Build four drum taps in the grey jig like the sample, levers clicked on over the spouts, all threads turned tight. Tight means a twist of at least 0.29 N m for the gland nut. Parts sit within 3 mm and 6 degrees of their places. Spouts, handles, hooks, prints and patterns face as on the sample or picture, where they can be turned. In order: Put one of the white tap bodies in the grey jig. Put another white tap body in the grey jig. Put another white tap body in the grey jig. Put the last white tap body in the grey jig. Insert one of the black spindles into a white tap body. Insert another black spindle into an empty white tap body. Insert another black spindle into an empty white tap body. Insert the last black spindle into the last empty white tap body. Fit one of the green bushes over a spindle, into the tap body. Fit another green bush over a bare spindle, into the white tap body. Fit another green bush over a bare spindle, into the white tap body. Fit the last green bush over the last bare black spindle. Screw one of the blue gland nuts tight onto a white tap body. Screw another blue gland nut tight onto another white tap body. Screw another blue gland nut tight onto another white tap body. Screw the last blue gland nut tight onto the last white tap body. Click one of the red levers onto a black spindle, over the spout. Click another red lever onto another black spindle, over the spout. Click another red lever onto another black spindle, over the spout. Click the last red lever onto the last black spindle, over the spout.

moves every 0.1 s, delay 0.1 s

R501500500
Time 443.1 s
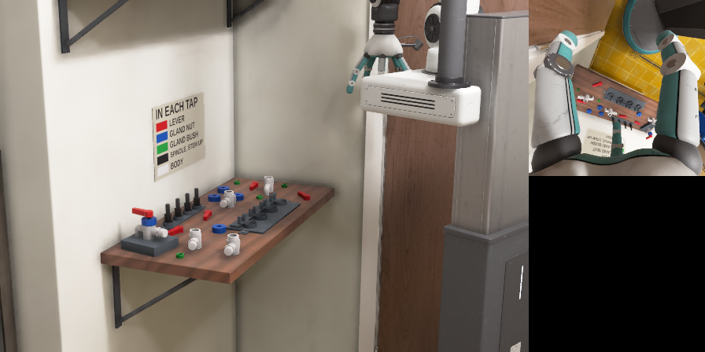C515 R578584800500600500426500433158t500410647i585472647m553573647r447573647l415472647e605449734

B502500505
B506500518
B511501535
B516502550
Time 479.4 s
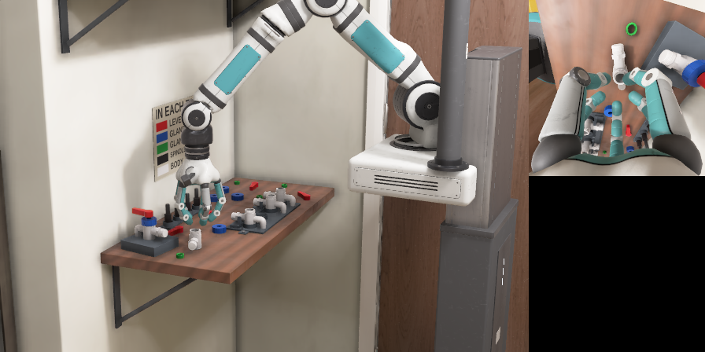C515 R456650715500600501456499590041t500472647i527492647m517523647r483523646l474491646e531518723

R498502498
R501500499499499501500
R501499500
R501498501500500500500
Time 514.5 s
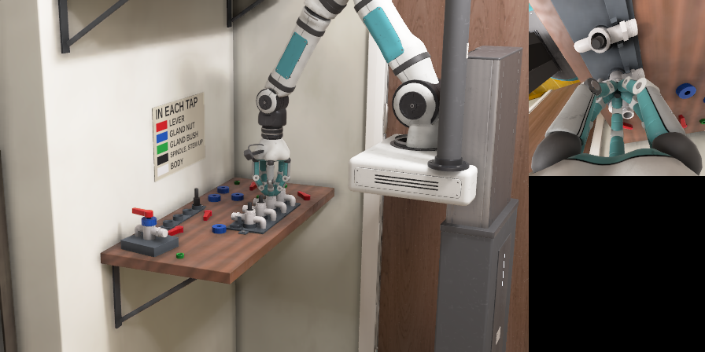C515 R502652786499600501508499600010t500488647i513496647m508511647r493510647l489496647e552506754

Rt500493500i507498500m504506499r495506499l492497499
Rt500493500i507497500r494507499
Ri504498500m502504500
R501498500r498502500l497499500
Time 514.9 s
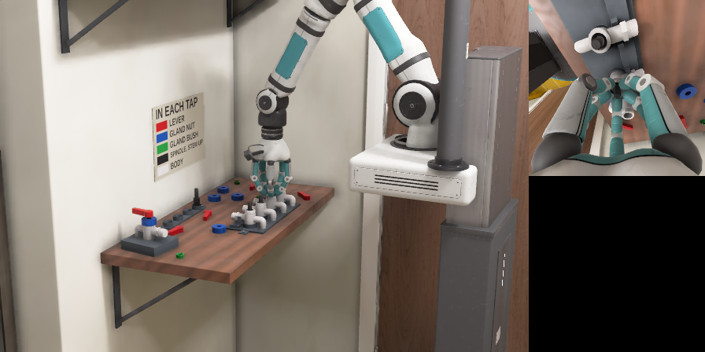C515 R502653786499600501508499600022t500481647i519494647m512515646r489515646l483494646e552507754

R501495500
R497489501
R491482502
R480481503
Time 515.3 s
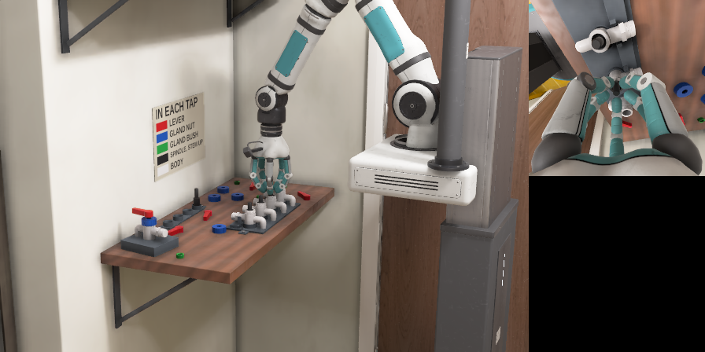C515 R501650786499600501508499600025t500480647i519494647m512516647r488517646l481493646e553506753

R469484504
R459490506
R453493507500500499500
R450497507
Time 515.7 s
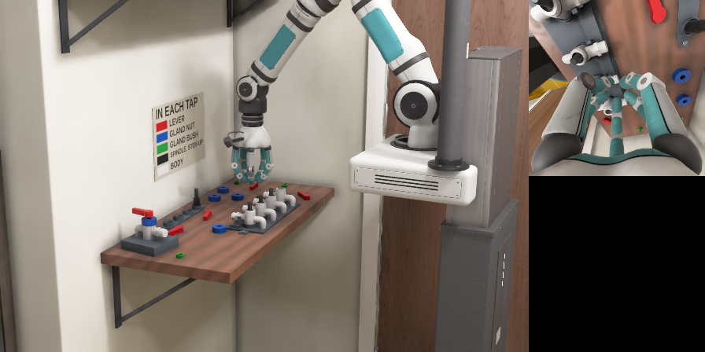C515 R486644788500600501508499600024t500480647i519494647m512516647r488516646l481493646e550507753

R450499508
R452500507
R455500507
R460502506
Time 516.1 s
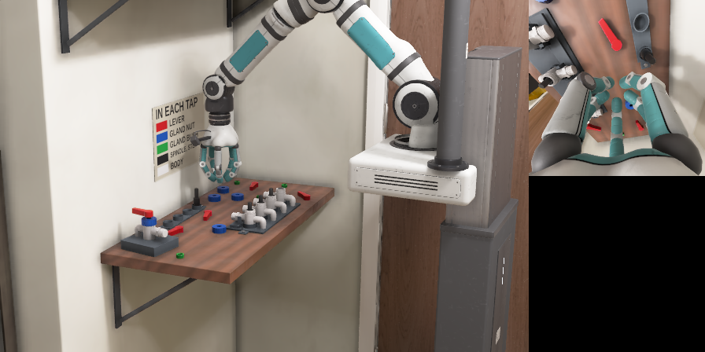C515 R464644791501600501508499600024t500480647i519494647m512516647r488516646l481493646e538517755

R467504506
R476505504
R485505502
R493504501
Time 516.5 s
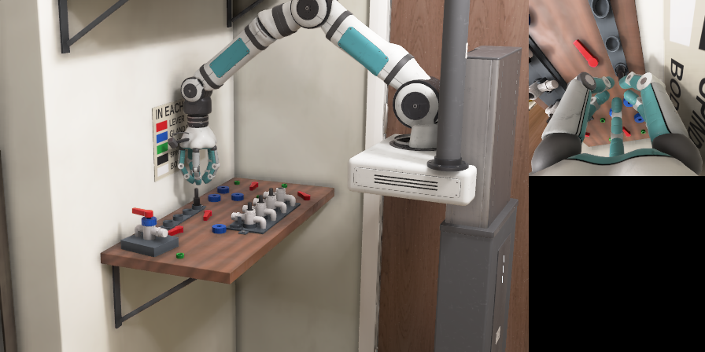C515 R451646793501600501508499600024t500480647i519494647m512516647r488516646l481493646e529526757

R498502501
hold
hold
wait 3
R501504500
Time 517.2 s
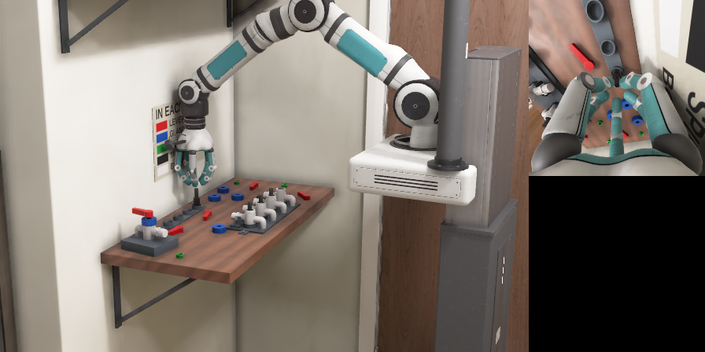C515 R449647793500600501508499600024t500480647i519494647m512516647r488516646l481493646e528528758

R501509500
R501513501
R502513501
R502510500
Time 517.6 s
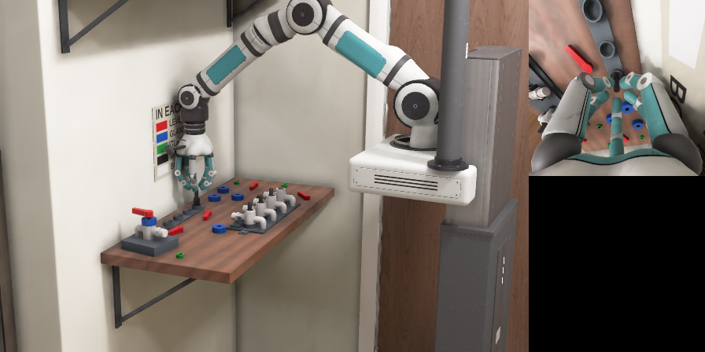C515 R449651793500600501508499600024t500480647i519494647m512516647r488516646l481493646e526530758

R501506500
R501503500
hold
hold
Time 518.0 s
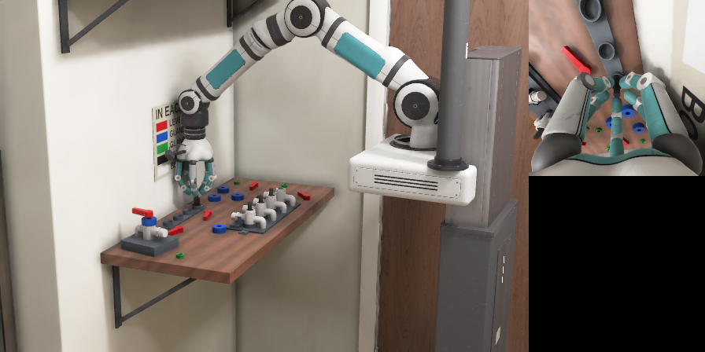C515 R449654793500600501508499600024t500480647i519494647m512516647r488516646l481493646e525532759

hold
Rt500504499i497501500m498497500r502498500l502501500
R501500501t500506499i495502500m497496500r502497500l504502500
Rm497496500r502497500
Rt500504500i495502500m497496500r503496500l504501500
Rt500504501i495502500m497496500l504501501
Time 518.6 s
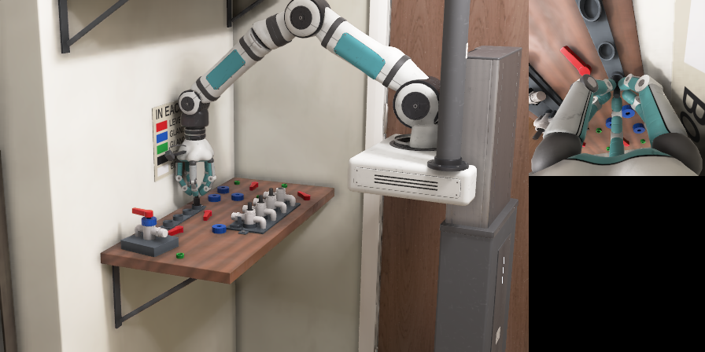C515 R449654793500600501508499600017t500485646i516495647m510513647r490514646l483495646e525532759

Ri495502499m497496499r503496500l504501500
Rt500505500i494502500m497495500r503496500l505502500
Rt500506499i494502499m498497499r503496500l506502499
R502498500t500501499i496501499m500499499r500500499
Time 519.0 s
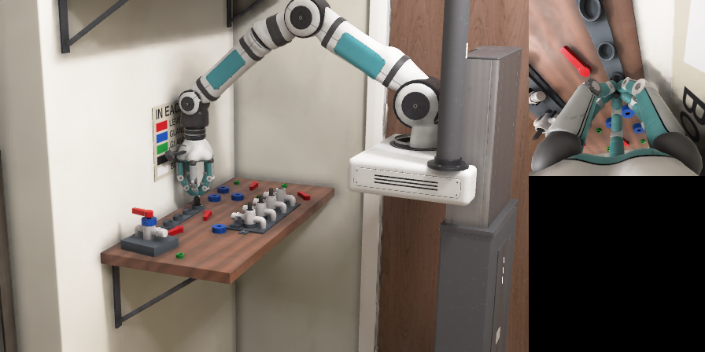C515 R449654793500600501508499600009t500488647i512497647m507510647r492511647l487496647e525532759

R502495500t500504497i495501496m496495496r503496496l505502496
R503486500t500507495i490502493m493491493r506491493l509503493
R506475501t500510494i487504491m491488491r508488492l512504491
R513469502m492488492r508489493l512504493
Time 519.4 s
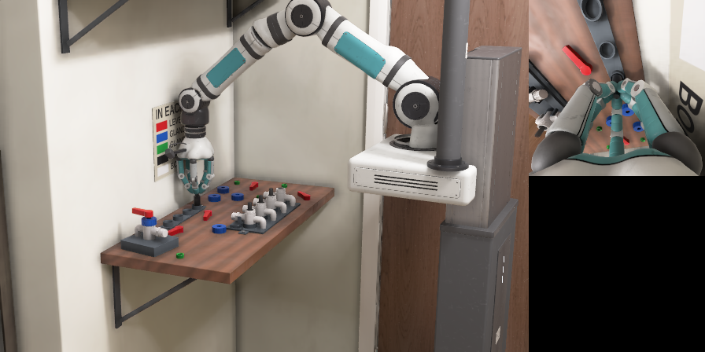C515 R450652793500600501508499600007t500489647i510497647m507510647r493510646l489496647e526531758

R522468504
R533474506i488503493m492489493
R542482507
R548491508
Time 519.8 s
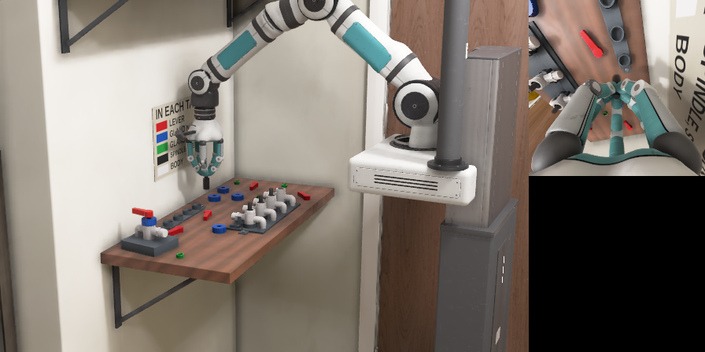C515 R458640794500600501508499600006t500490646i510497646m507509646r493510646l489496646e535520757

R552496509
R553498509
R553499509
R552500509
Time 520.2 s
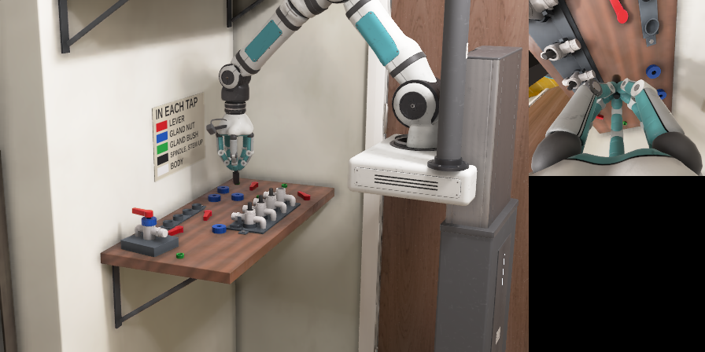C515 R480637798500600501508499600006t500490646i510497646m507509647r493510646l489496646e547510756

R550500508
R544502507
R537504506
R527505505
